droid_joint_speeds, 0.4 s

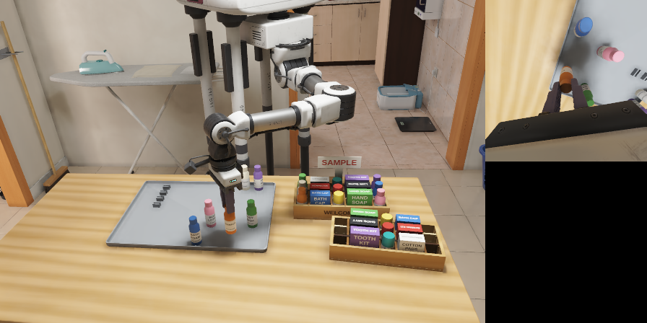R joints 12 91 86 88 90 93 -2, 565 -469 134, 1 -1 -100, -99 12 -2, 21. Torso joints 685. Base. Camera 1364 -864 759, -76 43 -49, 53 85 -7

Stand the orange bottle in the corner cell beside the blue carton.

[-0.47, 0.07, -0.10, 0.20, -0.10, 0.09, 0.55, 0.90, 0.000, 0.000, 0.000, 0.000]
